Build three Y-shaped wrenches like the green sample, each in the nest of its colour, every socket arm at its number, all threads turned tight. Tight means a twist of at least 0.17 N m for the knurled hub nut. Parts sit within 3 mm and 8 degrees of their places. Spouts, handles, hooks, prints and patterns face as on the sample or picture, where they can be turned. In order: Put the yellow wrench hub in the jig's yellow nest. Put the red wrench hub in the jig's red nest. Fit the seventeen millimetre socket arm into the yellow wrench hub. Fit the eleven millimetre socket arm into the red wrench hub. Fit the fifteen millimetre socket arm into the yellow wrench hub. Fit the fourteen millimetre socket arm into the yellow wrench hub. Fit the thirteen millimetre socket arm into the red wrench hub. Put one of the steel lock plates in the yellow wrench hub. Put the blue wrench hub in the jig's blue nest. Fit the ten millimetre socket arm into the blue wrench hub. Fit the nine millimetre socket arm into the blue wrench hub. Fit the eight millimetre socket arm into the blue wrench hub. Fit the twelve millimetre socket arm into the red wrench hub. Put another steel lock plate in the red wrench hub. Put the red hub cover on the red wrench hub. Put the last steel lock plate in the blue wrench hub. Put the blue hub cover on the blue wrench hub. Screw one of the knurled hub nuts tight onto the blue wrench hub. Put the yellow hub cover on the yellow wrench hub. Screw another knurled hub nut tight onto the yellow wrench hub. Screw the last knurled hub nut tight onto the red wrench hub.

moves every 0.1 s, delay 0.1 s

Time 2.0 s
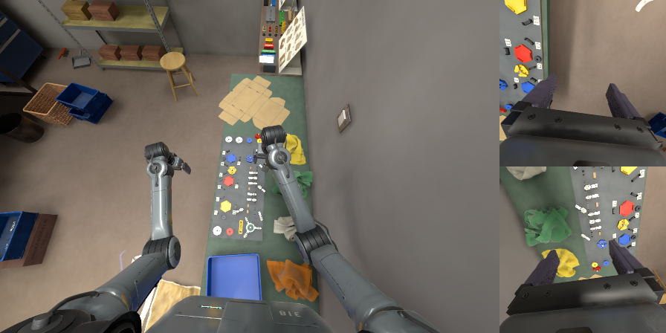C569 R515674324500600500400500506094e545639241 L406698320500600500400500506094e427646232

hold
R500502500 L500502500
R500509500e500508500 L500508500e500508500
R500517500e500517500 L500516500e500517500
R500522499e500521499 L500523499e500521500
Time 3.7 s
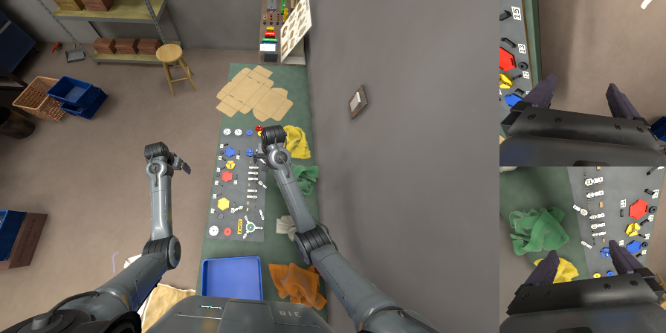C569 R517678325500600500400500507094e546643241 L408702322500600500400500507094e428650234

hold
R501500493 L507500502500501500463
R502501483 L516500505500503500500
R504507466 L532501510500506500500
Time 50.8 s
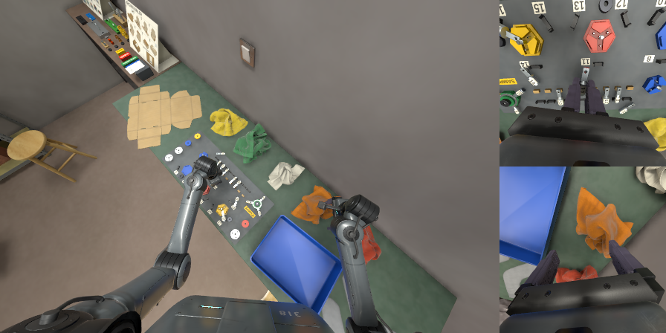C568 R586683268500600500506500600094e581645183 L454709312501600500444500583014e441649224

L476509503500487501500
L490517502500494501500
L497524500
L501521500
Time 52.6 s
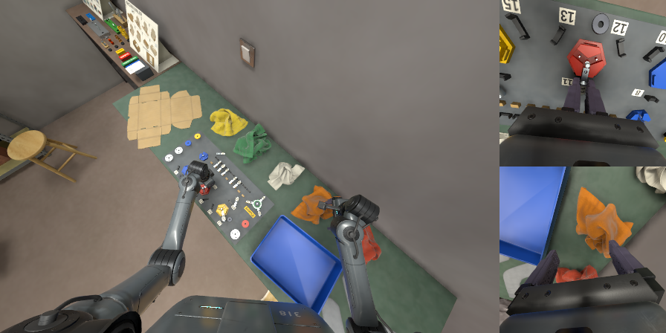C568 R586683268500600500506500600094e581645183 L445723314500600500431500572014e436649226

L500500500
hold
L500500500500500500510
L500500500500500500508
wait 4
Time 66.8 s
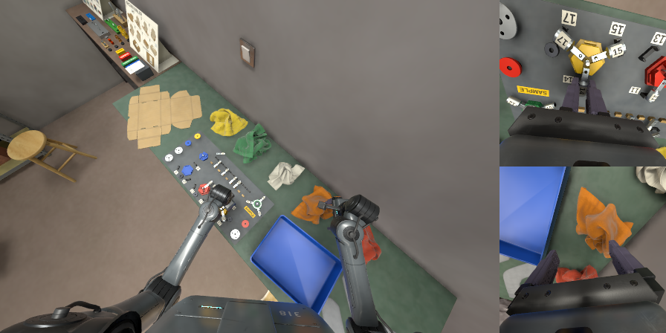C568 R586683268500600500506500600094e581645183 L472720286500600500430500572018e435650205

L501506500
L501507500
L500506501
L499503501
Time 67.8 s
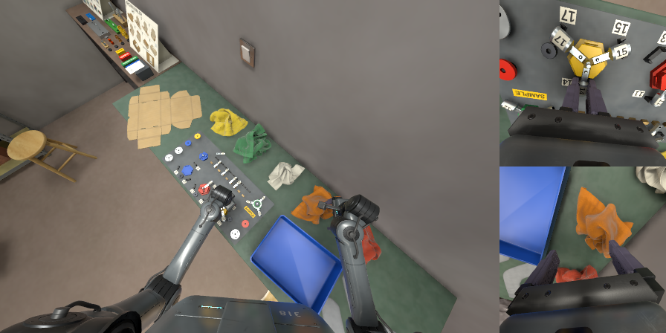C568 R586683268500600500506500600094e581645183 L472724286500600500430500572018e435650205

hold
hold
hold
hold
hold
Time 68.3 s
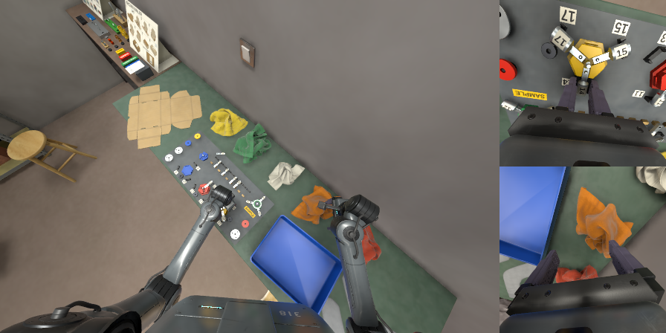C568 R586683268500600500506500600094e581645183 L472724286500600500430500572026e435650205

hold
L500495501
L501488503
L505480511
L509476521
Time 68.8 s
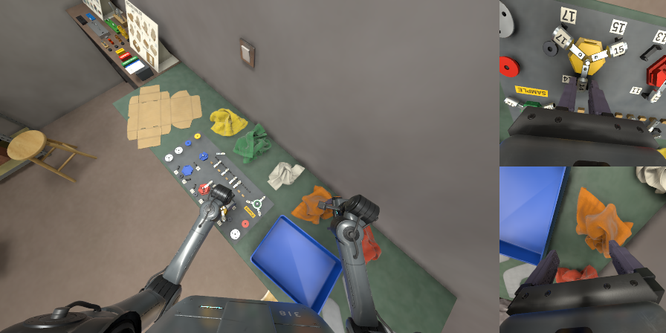C568 R586683268500600500506500600094e581645183 L473720287500600500430500572026e435650205

L515482533
L518490542
L520496544
L518499540
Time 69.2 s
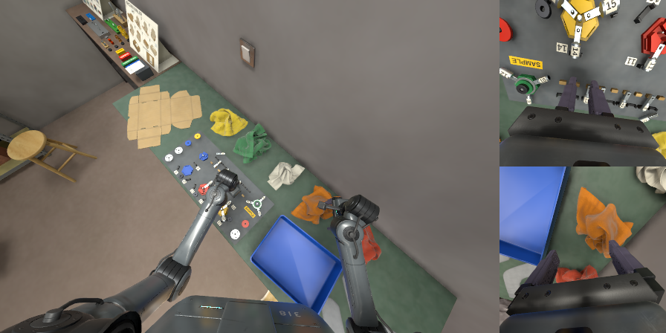C568 R586683268500600500506500600094e581645183 L480713302500600500430500572026e441650218

L513502529
L508505517
L503508507
L501508502
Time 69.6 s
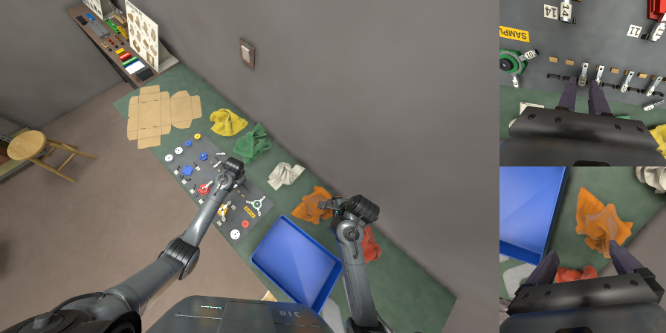C568 R586683268500600500506500600094e581645183 L485715314500600500430500572026e447647232

L500505500
L500502500
hold
hold
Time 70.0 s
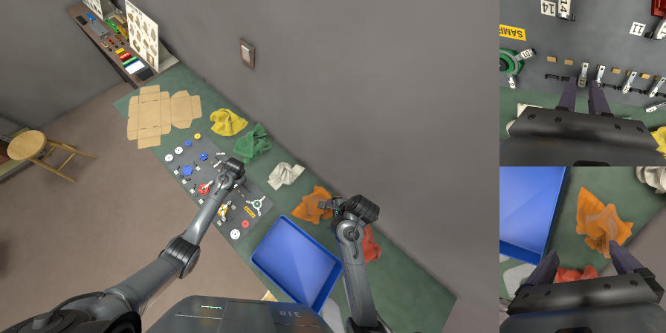C568 R586683268500600500506500600094e581645183 L485717314500600500430500572026e447647233

hold
L500505500
L500510500500499500500
L500514500
L500515500
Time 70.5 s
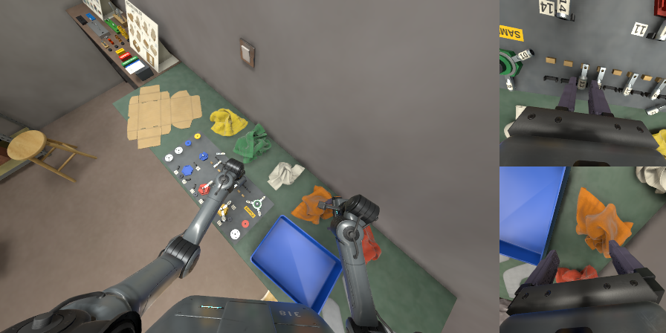C568 R586683268500600500506500600094e581645183 L485719314500600500430500571026e447647233

L500512500
L500507500
L500504500
hold
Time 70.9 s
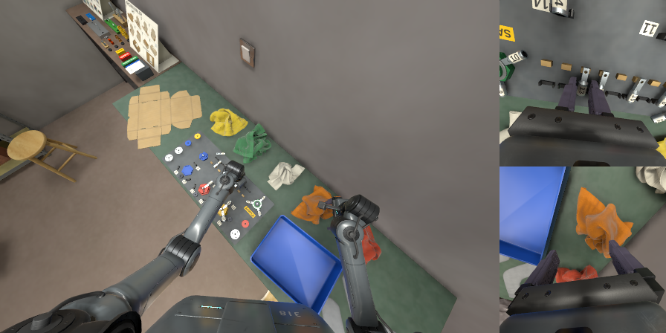C568 R586683268500600500506500600094e581645183 L485724314500600500430500571026e448647234

hold
L500499500500500500474
hold
hold
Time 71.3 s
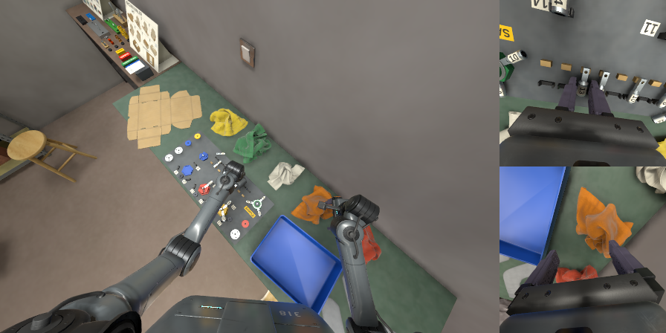C568 R586683268500600500506500600094e581645183 L485725314500600500430500571026e448647234

hold
hold
hold
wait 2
L499493500500501500500
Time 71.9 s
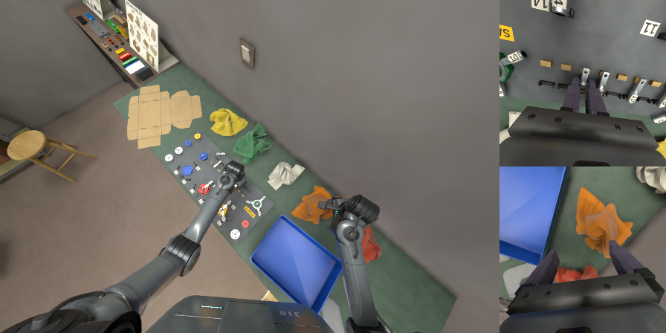C568 R586683268500600500506500600094e581645183 L485725314500600500430500571017e448647234

L497484499500504500500
L490474496500514500500
L480468492500527500500
L470474488500540500500
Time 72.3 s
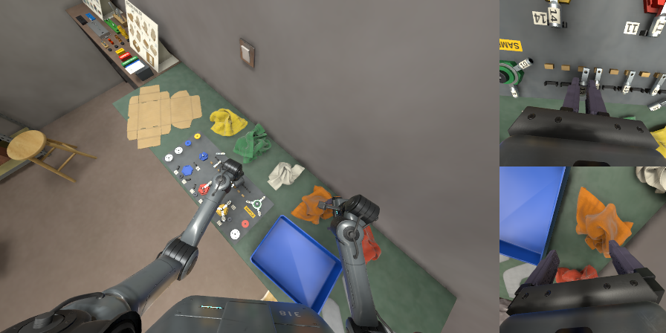C568 R586683268500600500506500600094e581645183 L482716313500600500442500582017e446648232

L462484485500550500500
L459493483500555500500
L459498483500556501500
L459500484500556501500
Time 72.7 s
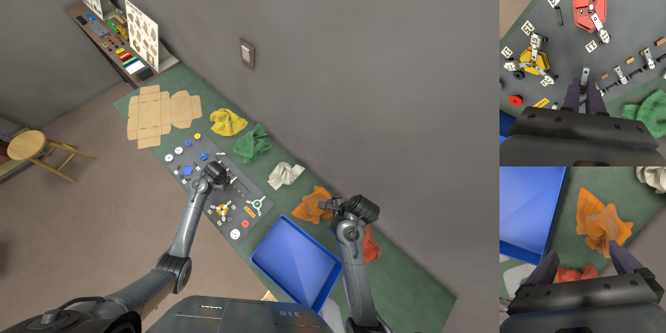C568 R586683268500600500506500600094e581645183 L463709305500600501526499597017e441650220

L459501484499556500500
L461501484499554500500
L464501485500550501500
L472503488500539501500
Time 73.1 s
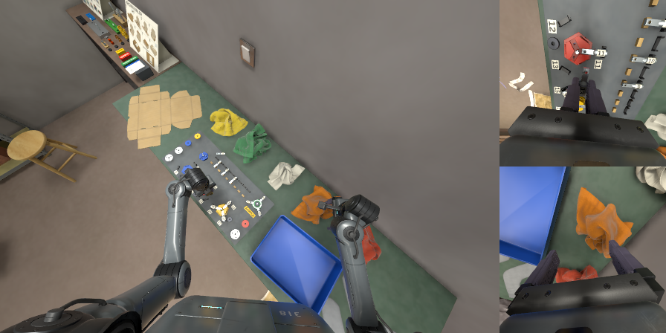C568 R586683268500600500506500600094e581645183 L447710298500600500584500554017e442650217

L482507493500525500500
L492515498500513500500
L497522499e465499498
L499520499e472498498
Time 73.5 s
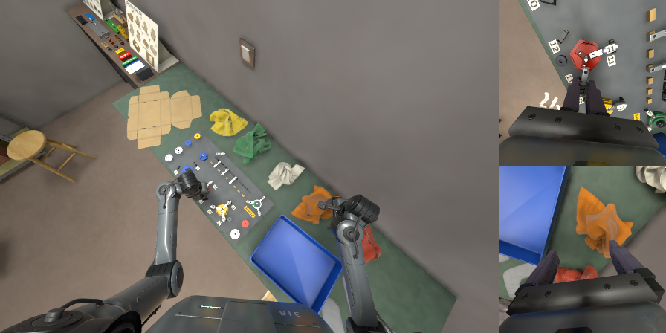C568 R586683268500600500506500600094e581645183 L440715296500600500597500523017e436650216

L501514499e481497500
L501507500
hold
hold
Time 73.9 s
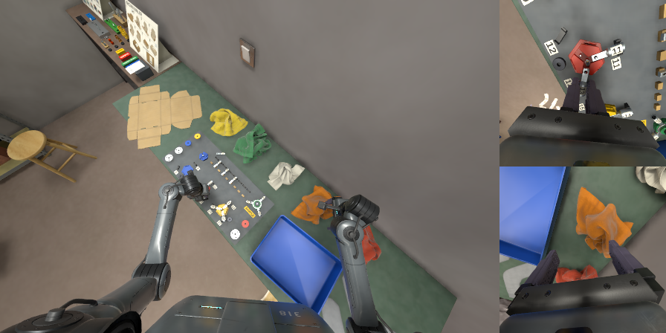C568 R586683268500600500506500600094e581645183 L440720296500600500597500524017e426649216

hold
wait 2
L500503500
L500505501
L499506501
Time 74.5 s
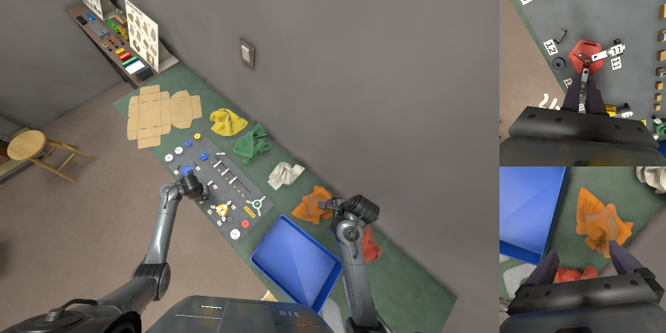C568 R586683268500600500506500600094e581645183 L440721295500600500597500524017e425649216

L500507500
L501507499
L500504500
hold
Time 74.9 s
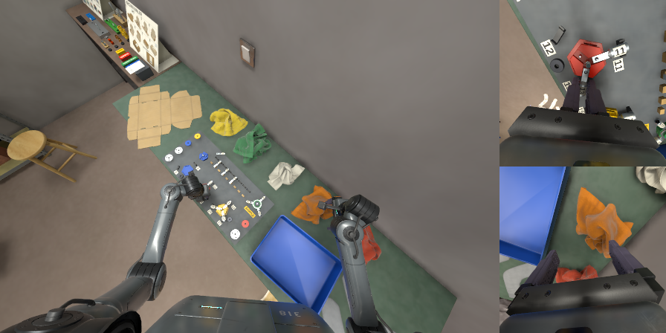C568 R586683268500600500506500600094e581645183 L440724295500600500597500524017e422649217

hold
hold
L500501500500500500510
L500501500500500500508
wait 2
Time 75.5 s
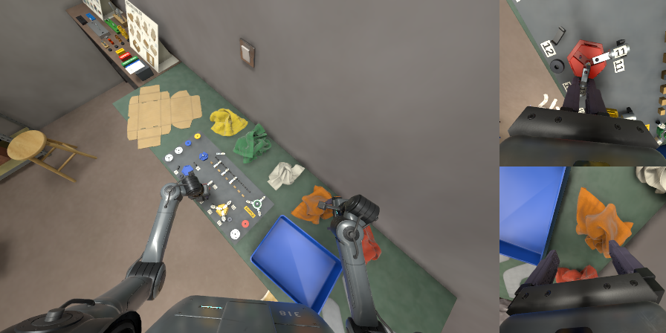C568 R586683268500600500506500600094e581645183 L440724296500600500597500524026e422649217

hold
hold
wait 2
L501493499
L504484497500500500535
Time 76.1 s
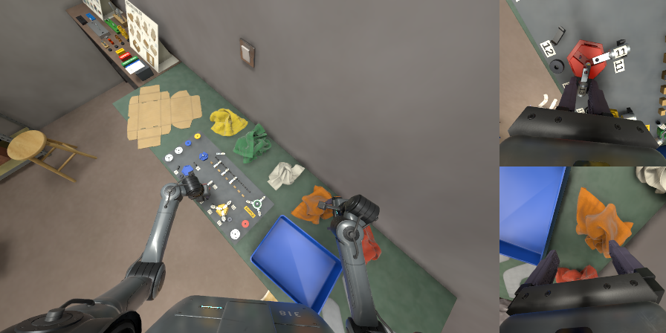C568 R586683268500600500506500600094e581645183 L440724296500600500597500524025e422649217

L512475488
L520471477
L529479465
L536489457499500500500
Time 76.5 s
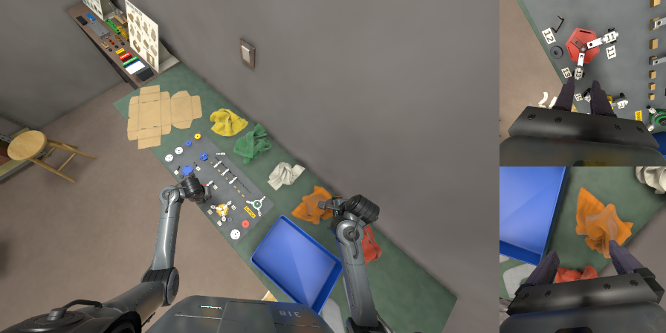C568 R586683268500600500506500600094e581645183 L447713288500600501597500524046e440650207

L540496453
L541499453
L541500454500499500500
L541501454
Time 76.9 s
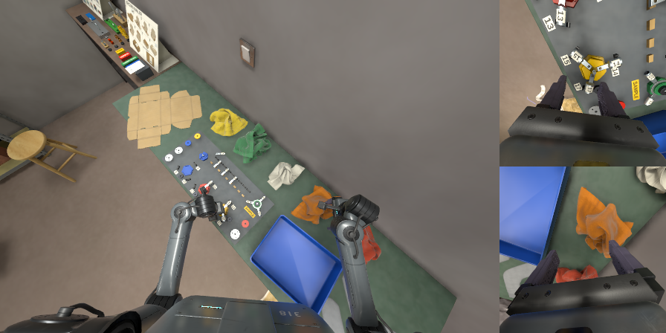C568 R586683268500600500506500600094e581645183 L462711271500600500597500524060e437649194

L539501456
L535502461
L525508472
L514513484
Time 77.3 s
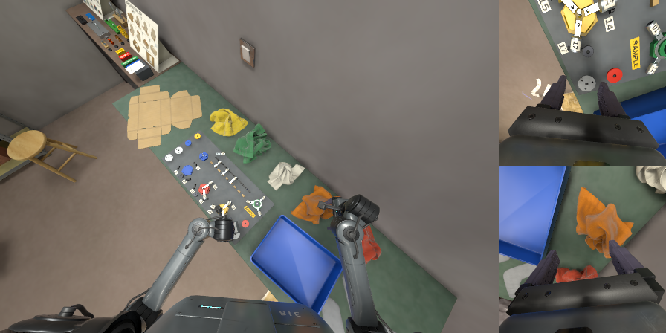C568 R586683268500600500506500600094e581645183 L479711251500600501597500525060e423647192

L505514494
L501512499
L500507500
hold
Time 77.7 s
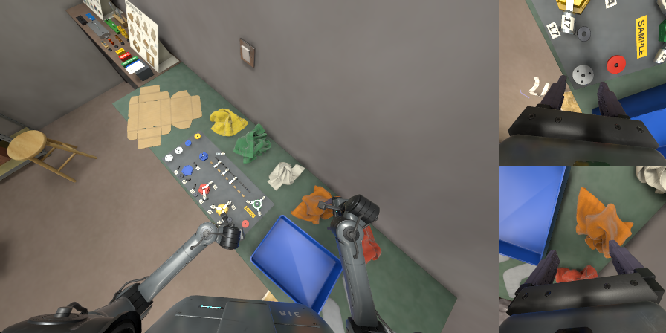C568 R586683268500600500506500600094e581645183 L483716247500600500597500525060e415646201

L500501500
hold
hold
hold
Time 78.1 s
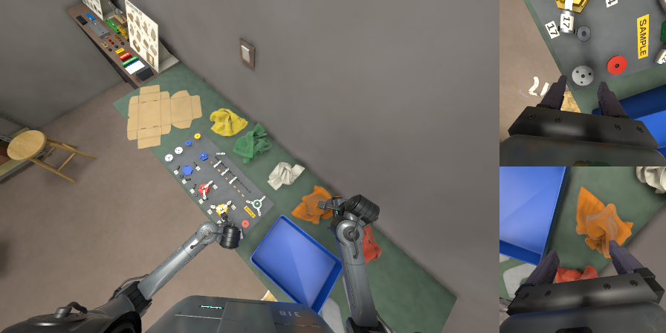C568 R586683268500600500506500600094e581645183 L483717247500600500597500525060e414646202

L500505500
L500510500
L499514501
L500516500
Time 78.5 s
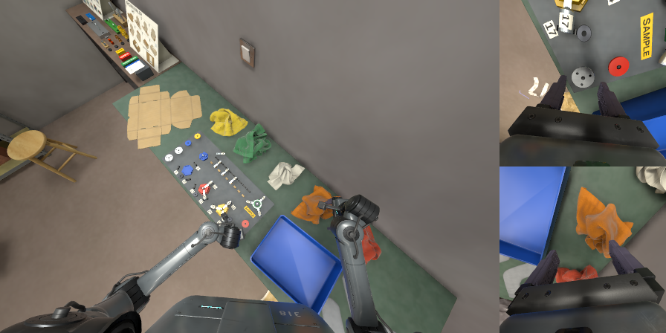C568 R586683268500600500506500600094e581645183 L483720247500600500597500525060e413646205

L500512500
L499507500
hold
L500501500
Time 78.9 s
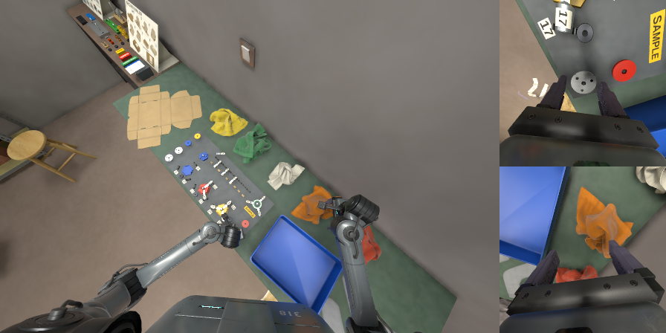C568 R586683268500600500506500600094e581645183 L483725247500600500597500525060e409645211

hold
L500500500500500500460
L500500500500500500460
L500500500500500500460
L500500500500500500460
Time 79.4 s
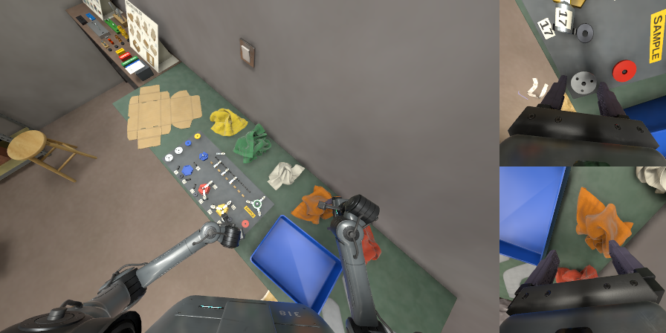C568 R586683268500600500506500600094e581645183 L483725247500600500597500525051e409645211

L500500500500500500460
L500500500500500500490
L500500500500500500490
L500500500500500500490
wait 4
L500493501
L499484504
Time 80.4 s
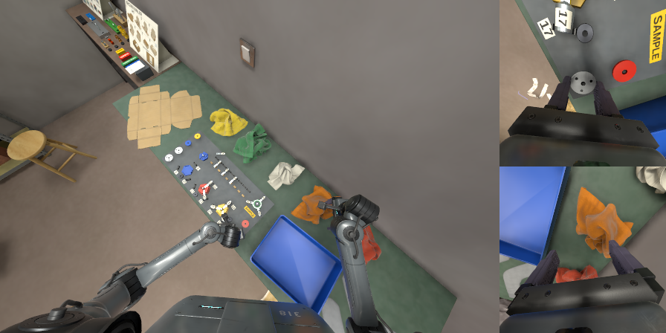C568 R586683268500600500506500600094e581645183 L483724247500600500597500525046e409645211

L493475515
L484472528
L475481540
L470492547
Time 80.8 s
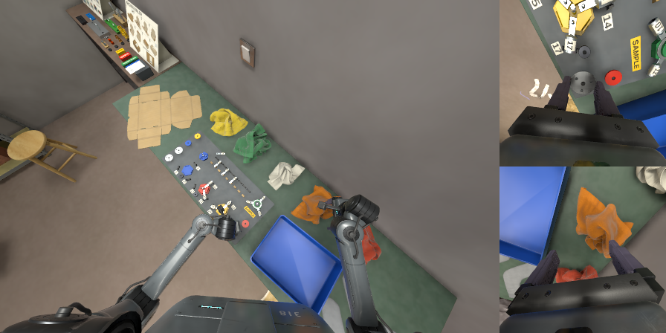C568 R586683268500600500506500600094e581645183 L478714256501600500597499525046e420647199

L471497548e532504507
L475499542e520503513
L484503528e504502516
L491506516e491501514
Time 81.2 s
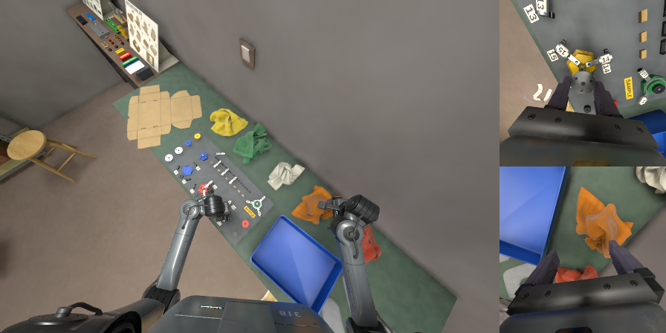C568 R586683268500600500506500600094e581645183 L466713275500600500597500525046e435649200

L496508506e485499510
L499509501e483498508
L500506500
L500502500
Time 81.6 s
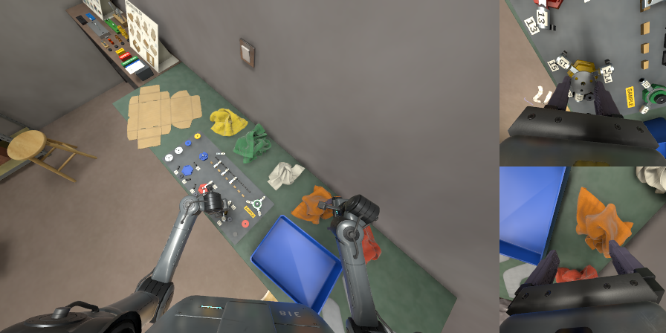C568 R586683268500600500506500600094e581645183 L465717277500600500597500525046e430650205

hold
hold
hold
L500502500
L501504500
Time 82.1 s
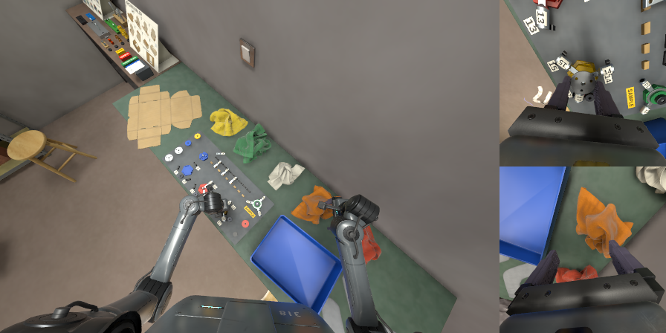C568 R586683268500600500506500600094e581645183 L465717277500600500597500525046e428650205

L501507500
L500508500
L500508500
L500508500
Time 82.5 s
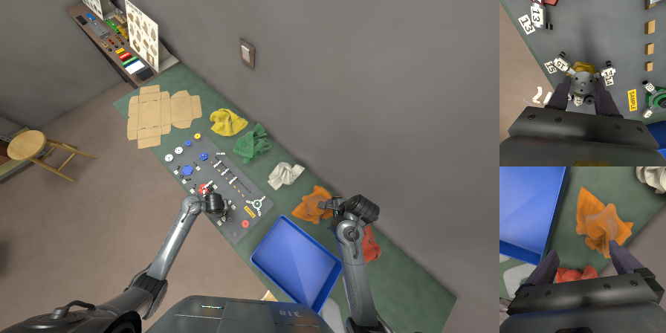C568 R586683268500600500506500600094e581645183 L465720277500600500597500525046e424649207

L500505500
L500502500
L500501500
hold
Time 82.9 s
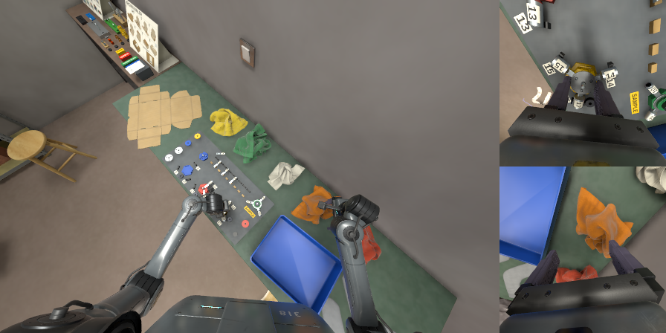C568 R586683268500600500506500600094e581645183 L465722277500600500597500525046e421649209

hold
L500500500500501500510
L500500500500501500506
hold
hold
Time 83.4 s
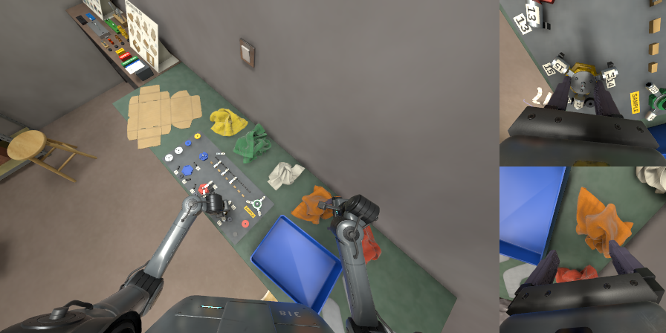C568 R586683268500600500506500600094e581645183 L465722277500600500597500524046e421649209

hold
hold
hold
hold
Le505501495
